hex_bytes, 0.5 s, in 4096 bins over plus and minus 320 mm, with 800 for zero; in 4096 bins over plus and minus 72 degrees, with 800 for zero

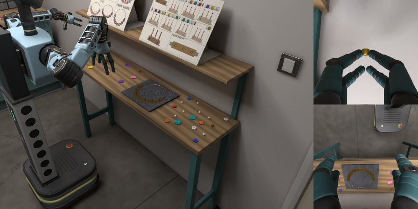R -267 633 1210, 0 100 0, -66 0 75, 112, tips 19 -66 131, 19 66 131, -19 66 131, -19 -66 131. L -611 716 2111, 56 50 65, -76 1 65, 9, tips 18 12 131, 19 -13 131, -19 -9 129, -19 9 130. Base. Camera 1706, 0 58 81, 100 -1 0

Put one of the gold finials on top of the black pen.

8017EA8067FF8008000008008008008008008008008008008008008007F77EC7F68007FF800FFF8008008008008008008008008008008008007F554C80A
